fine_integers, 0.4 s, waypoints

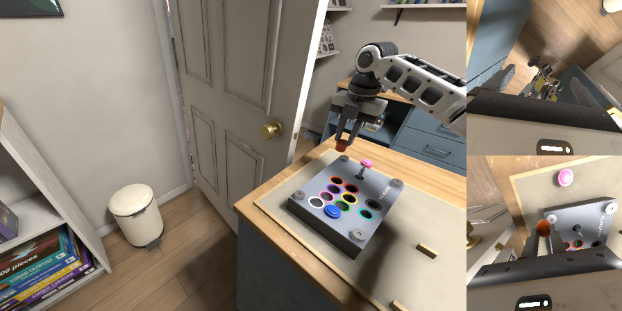R 468 -488 125, 1 -1 -100, -92 -39 0, 23. L 250 359 194, 0 0 -100, 71 -70 0, 110. Base. Camera 122 -29 417, 76 -27 -59, -34 -94 0
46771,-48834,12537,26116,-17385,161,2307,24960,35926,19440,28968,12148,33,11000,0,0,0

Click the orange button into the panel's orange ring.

40220,-42746,12425,26300,-17189,10,1734,24979,35933,19470,28965,12149,45,11000,1,0,-2
